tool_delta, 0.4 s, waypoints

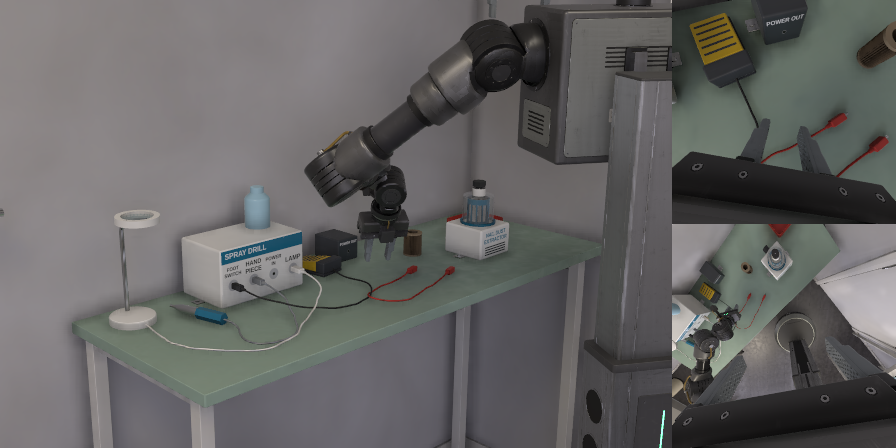R 403 128 2155, 0 100 0, 98 0 22, 110. L 99 693 2157, -10 90 41, 97 0 23, 39. Camera 758, 0 27 96, 100 0 0

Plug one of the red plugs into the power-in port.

R500500500500500500500 L513597521486500528504
